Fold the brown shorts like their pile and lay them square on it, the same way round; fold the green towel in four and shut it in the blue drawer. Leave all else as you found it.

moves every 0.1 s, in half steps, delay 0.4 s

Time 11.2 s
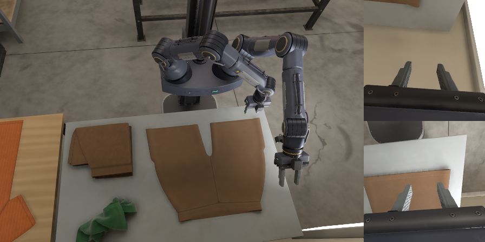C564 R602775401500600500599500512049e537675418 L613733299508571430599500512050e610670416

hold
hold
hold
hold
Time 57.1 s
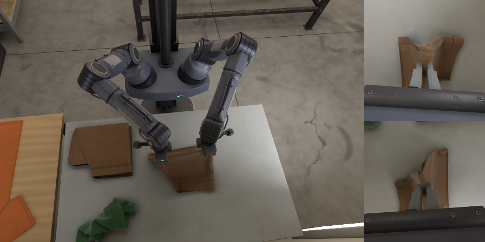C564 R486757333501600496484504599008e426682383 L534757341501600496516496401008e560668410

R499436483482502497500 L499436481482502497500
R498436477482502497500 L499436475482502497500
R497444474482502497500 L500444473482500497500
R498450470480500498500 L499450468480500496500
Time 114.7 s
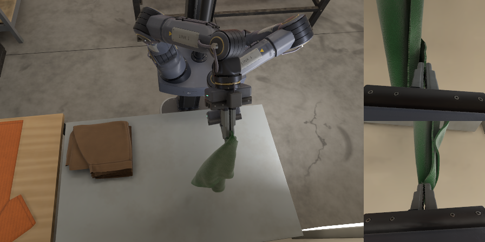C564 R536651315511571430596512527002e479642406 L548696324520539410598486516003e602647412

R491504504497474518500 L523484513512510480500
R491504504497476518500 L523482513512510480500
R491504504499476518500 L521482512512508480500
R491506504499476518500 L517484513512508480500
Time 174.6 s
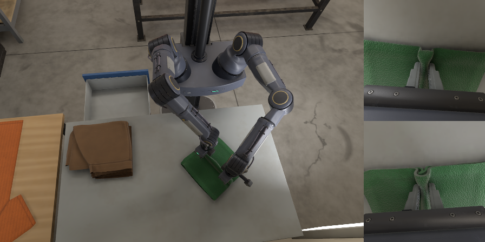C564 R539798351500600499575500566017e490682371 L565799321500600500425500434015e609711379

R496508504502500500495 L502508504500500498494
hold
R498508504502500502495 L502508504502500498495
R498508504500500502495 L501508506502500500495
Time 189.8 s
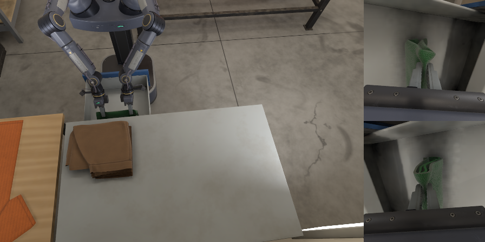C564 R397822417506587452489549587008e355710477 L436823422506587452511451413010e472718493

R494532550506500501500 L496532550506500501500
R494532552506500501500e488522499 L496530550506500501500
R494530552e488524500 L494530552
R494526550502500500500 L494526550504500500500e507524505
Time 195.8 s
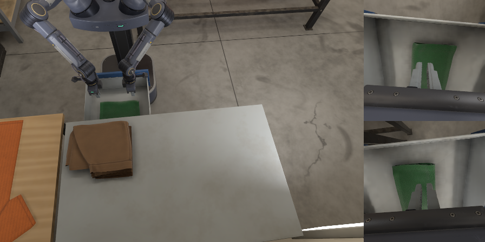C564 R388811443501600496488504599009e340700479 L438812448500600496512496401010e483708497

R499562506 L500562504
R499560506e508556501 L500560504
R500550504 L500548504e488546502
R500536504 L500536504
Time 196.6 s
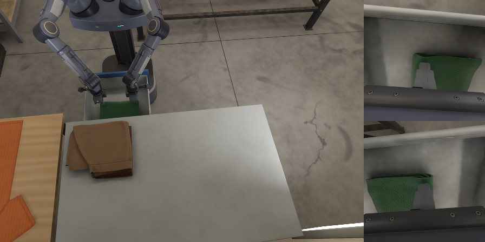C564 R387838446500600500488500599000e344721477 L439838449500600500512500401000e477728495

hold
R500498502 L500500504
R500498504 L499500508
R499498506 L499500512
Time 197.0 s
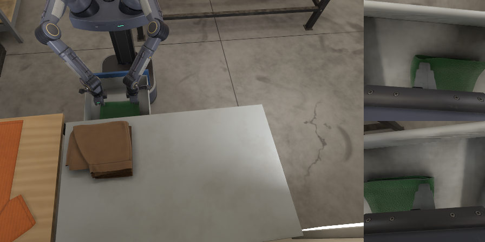C564 R387840446500600500488500599000e345723477 L438840450500600500512500401000e477730496

R499498506 L500498514
R499500506 L500498518
R499500506 L498500518
R499498506 L496500516
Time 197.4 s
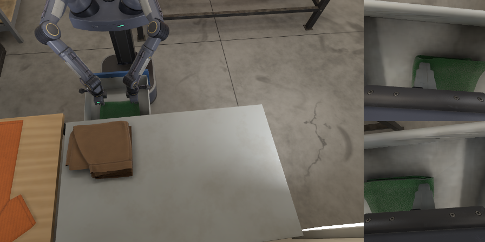C564 R387840446500600500488500599000e345723477 L438840451500600500512500401000e477730496

R499498506 L499500510
L499498506
hold
hold
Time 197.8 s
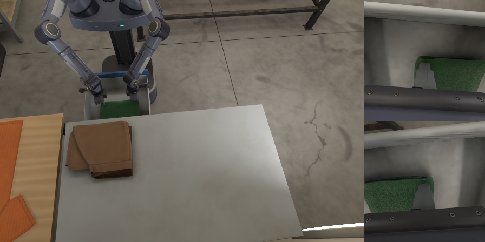C564 R387840447500600500488500599000e345723477 L438841454500600500512500401000e478729496

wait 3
R500484502 L500480502
R500468502 L500460502500500500510
R500450500 L500434500500500500506
R500440502 L500420502500500500522e518444502
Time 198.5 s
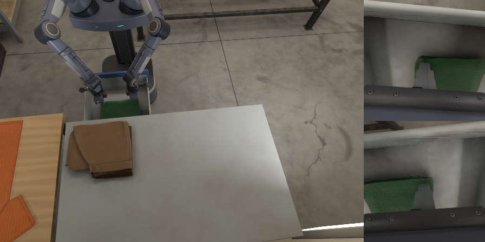C564 R387840447500600500488500599000e345722477 L438841454500600500512500401000e478728496

R500432502 L504410502e525438507
R500430504 L509408505500500500540e527440511
R501432506 L513412510500500500534e528442516
R501432508 L517416512500500500539
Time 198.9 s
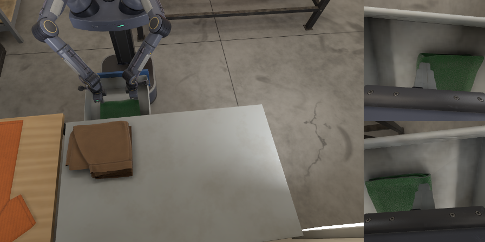C564 R387835447500600500488500599000e344717477 L438833455500600500512500401000e480722496

R503430510 L526420515498498500500
R502436514498500500500 L536432519496498500528
R504434517494500499500 L549436524494496499500
R505440521490500499500 L559444530492496499513
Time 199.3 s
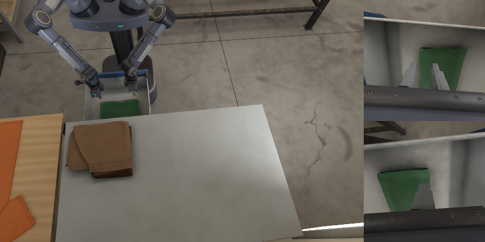C564 R387821448500600500488500599000e341706478 L440815455500600500512500401037e486709498

R503450523492500499500e494454515 L557456527
R504466519494500499500e493470511 L544472522496498500500
R501482510 L523486511
hold
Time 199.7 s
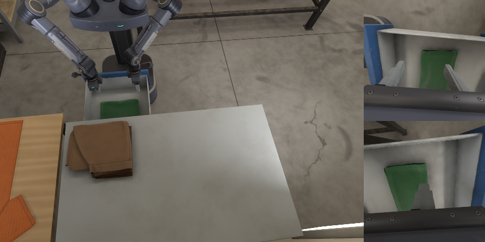C564 R388807450500600498488502599000e339693480 L447799459500600497514497401079e493695505

L500498502
hold
hold
hold
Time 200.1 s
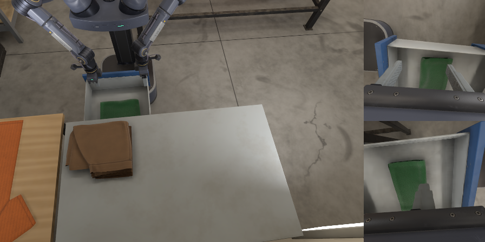C564 R388799454501600493488507599000e338685483 L456793463501600493515493401088e500687512

R504494517496500500500
R506490535494500499500
R509488556490500499500
R513488570486500498500
R515490576484500498500e548456520
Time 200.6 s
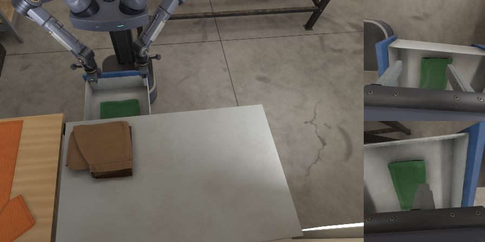C564 R388799454501600493488507599000e338685483 L456793463501600493515493401088e500687513

R515496576486500498500e550468516
R516504583486500498500e551484508
R517508587486502498500e545504498
R516518583488502499500
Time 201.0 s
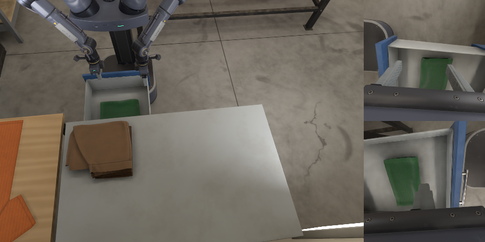C564 R391796466502599484488516598000e343677486 L456793463501600493515493401088e500687513

R517526573488500499500
R516540546490500499500
R517554526492500499500
R515570512492502499500
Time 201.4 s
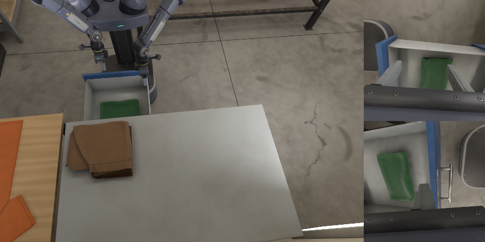C564 R394798483503597474488526596000e353673488 L457793463501600493515493401088e500687512

R510576503
R505564495
R501546490
R499522494
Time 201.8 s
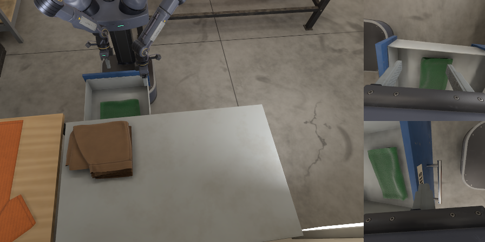C564 R398807492504595468488532594000e361685483 L457793463501600493515493401088e500687512

R498506498
hold
hold
R499498496498498500500
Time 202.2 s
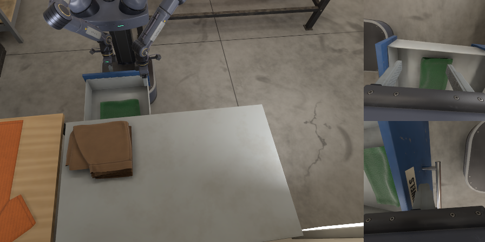C564 R399820491503594466489534593000e365700480 L457793463501600493515493401088e500687512

R499500490
R500500484498500498500
R503498478
R504498470496500500500
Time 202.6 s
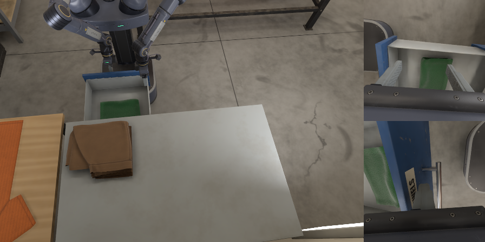C564 R399820490504594466489534593000e365700480 L457793463501600493515493401088e500687512

R505498458492500499500
R504498452490500499500
R505498446490502499500
R506498438488502499500
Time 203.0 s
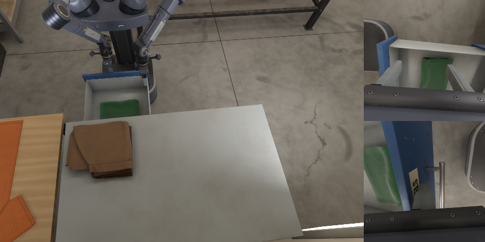C564 R400820487504594466489534593000e364700480 L456792463501600493515493401088e500687512

R506498434488500499500
R507498430488500499500
R507498428488502499500
R507498428486502498500
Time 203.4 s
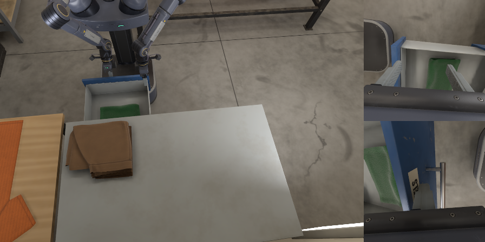C564 R401820478505592461489539591000e363699480 L457793463501600493515493401088e500687512

R507498430486500498500
R505498430486500498500
R505498430488500499500
R505498430488502500500
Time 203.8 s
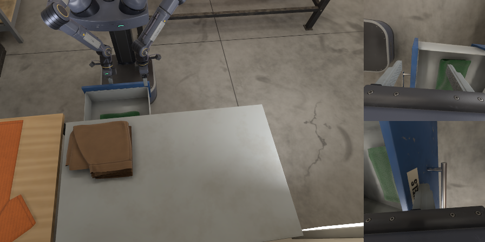C564 R403820464506589455489546588000e363700479 L457793463501600493515493401088e500687512

R505498428486502500500e514510502
R505498428486502498500
R505498430488502499500
R504498432488500499500
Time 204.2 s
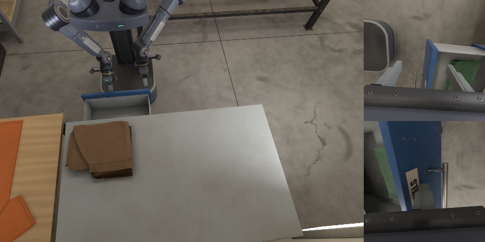C564 R404821450507585448489553584000e363702479 L457793463501600493515493401088e500687512

R504498432488500499500
R502498434488502499500
R502498438488502499500
R501498442488502500500
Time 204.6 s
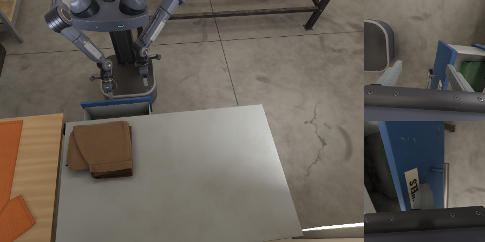C564 R406821436507581441490559580000e365704479 L457792463501600493515493401088e500687513

R501498442490502501500
R501498448490502499500
R500498452490500499500
R499498458492500499500
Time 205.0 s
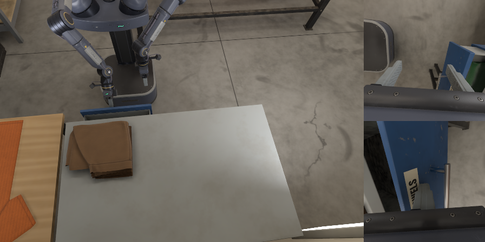C564 R408821424509576435491565575000e366709479 L457793463501600493515493401088e500687513

R499498462494502499500
R498498466494502499500
R498498471
R497498473496502500500
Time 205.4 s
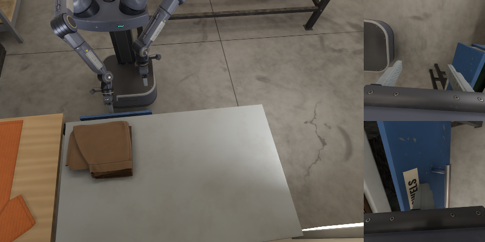C564 R409821414509572431491569571000e367713479 L457793463501600493515493401088e500687513

R497498477
R497498479
R496498483
R498498488
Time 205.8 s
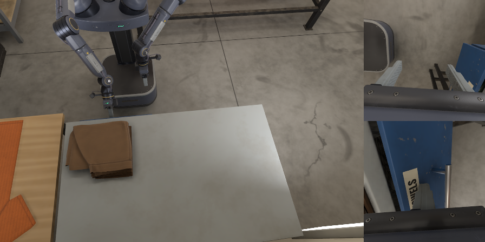C564 R410821407509570429491571570000e368716479 L457793463501600493515493401088e500687513

R501498492
hold
hold
hold
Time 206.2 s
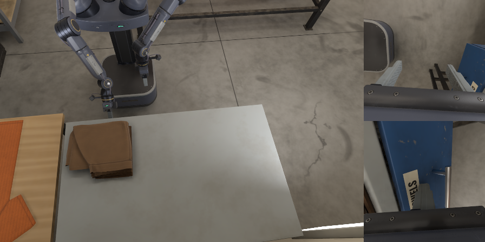C564 R409821403509569429492572569000e369718480 L457793463501600493515493401088e500687513

R498498500
R499498496
R499498494
R500498496
hold
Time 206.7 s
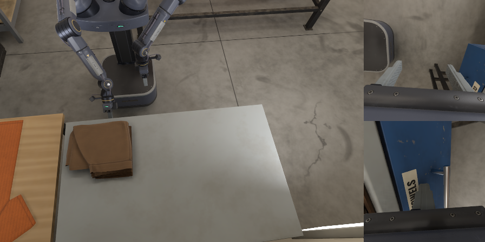C564 R410821402509569429492572569000e370719480 L457793463501600493515493401088e500687513

hold
R499488512500500500500
R494478530502500500500
R487468553504500500500
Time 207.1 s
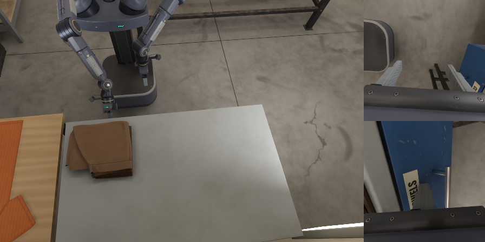C564 R410821401509570429492572569000e370720480 L456792463501600493515493401088e500687513

R480460564506500501515
R469458567512500501500
R460458563518500502530
R448460558520500502500
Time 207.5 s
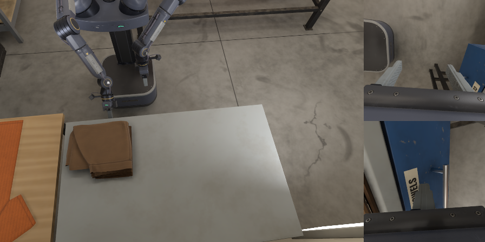C564 R409818405509570429492571570000e369716480 L457793463501600493515493401088e500687513

R439462555520500502533
R435464554520500502500
R433464554520502502517
R435468552520502502500
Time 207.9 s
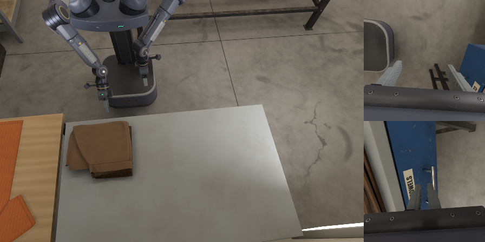C564 R403810419508577436491564576019e363701479 L457793463501600493515493401088e500687513

R435468554520502502512
R435470552520502501500
R435470552520502501512
R431472552520502502500e500444530
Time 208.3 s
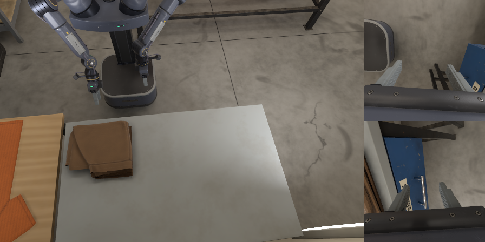C564 R390802430506585447490553584057e355686482 L456793463501600493515493401088e500687513

R433474550518502502506e483456526
R445480539514502502500e456474517
R456488533512502500500e442488509
R480494518e461498503
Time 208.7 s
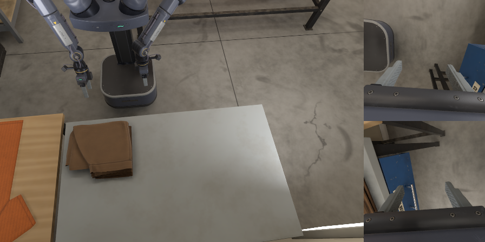C564 R376796440505592460491540591081e351673488 L456793463501600493515493401088e500687513

R493498507e484502500
Re496504498
hold
hold
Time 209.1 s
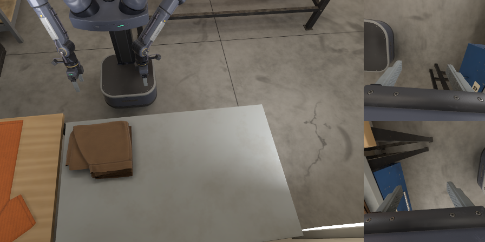C564 R365792448504595469492531595087e344666493 L456792463501600493515493401088e500687512

hold
hold
hold
hold
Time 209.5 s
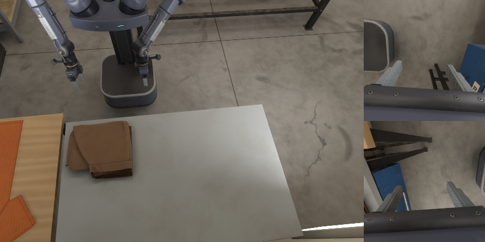C564 R365792448504595469492531595087e342666493 L456793463501600493515493401088e500687512

hold
hold
hold
hold
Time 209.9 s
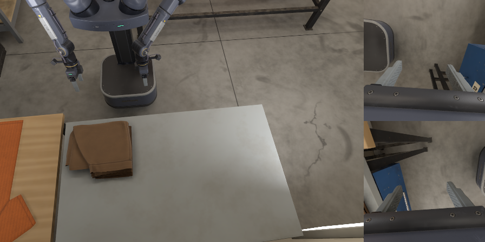C564 R365792448504595469492531595087e342666493 L456793463501600493515493401088e500687512

hold
hold
hold
hold
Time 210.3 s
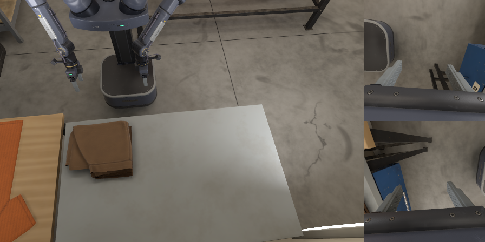C564 R365792448504595469492531595087e342666493 L456793463501600493515493401088e500687512

done
